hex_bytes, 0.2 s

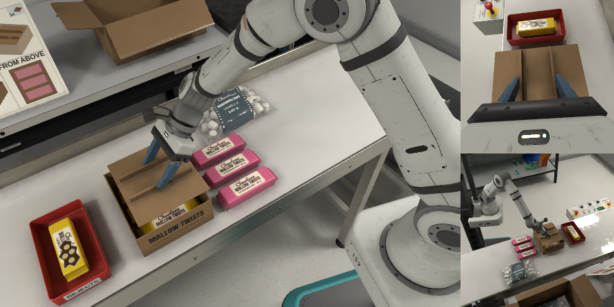R -210 648 514, -53 77 -35, -54 1 84, 73. Base. Camera 784, -4 75 66, 100 5 0

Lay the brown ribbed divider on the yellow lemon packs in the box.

7FE8098A08008008005E5800800800
